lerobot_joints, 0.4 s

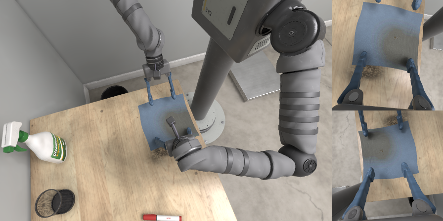R joints 108 17 -125 124 -125 37 35, 387 70 904, 12 47 -87, 97 -24 0, 86. L joints 31 53 -34 110 -128 110 -100, 430 231 867, -12 -47 -87, -97 25 0, 124. Camera 559 390 1583, -21 -35 -91, -85 52 0
{"right_j1.pos": 107.7, "right_j2.pos": 17.0, "right_j3.pos": -125.1, "right_j4.pos": 124.1, "right_j5.pos": -125.3, "right_j6.pos": 37.0, "right_j7.pos": 34.7, "right_grip.pos": 69, "left_j1.pos": 30.6, "left_j2.pos": 53.0, "left_j3.pos": -33.6, "left_j4.pos": 109.9, "left_j5.pos": -127.8, "left_j6.pos": 110.3, "left_j7.pos": -100.4, "left_grip.pos": 100}

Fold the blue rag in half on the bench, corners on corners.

{"right_j1.pos": 107.1, "right_j2.pos": 9.7, "right_j3.pos": -123.0, "right_j4.pos": 116.0, "right_j5.pos": -118.7, "right_j6.pos": 35.5, "right_j7.pos": 32.6, "right_grip.pos": 55, "left_j1.pos": 30.6, "left_j2.pos": 56.6, "left_j3.pos": -32.2, "left_j4.pos": 103.1, "left_j5.pos": -124.7, "left_j6.pos": 110.5, "left_j7.pos": -108.9, "left_grip.pos": 100}
